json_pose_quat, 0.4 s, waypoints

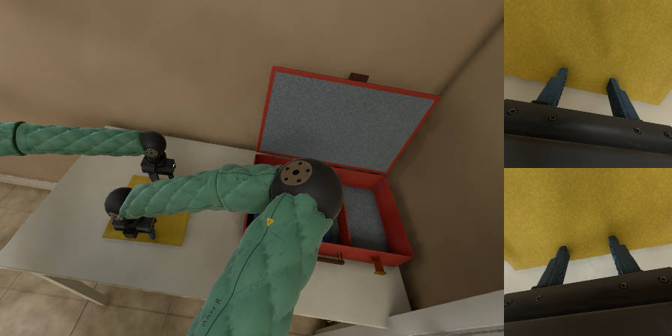R 582 59 17, 0 0 -100, 25 -97 0, 60. L 804 115 17, 0 0 -100, -25 97 0, 60. Base. Camera 357 -304 799, 64 10 -76, 30 -95 12
{"right": {"position": [0.582, 0.059, 0.017], "rotation": [0.001, -0.992, -0.127, -0.002], "gripper": 0.060}, "left": {"position": [0.804, 0.115, 0.017], "rotation": [0.002, 0.127, -0.992, -0.001], "gripper": 0.060}, "base": [0.000, 0.000, 0.000]}

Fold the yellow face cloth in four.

{"right": {"position": [0.582, 0.059, 0.013]}, "left": {"position": [0.804, 0.115, 0.013]}}
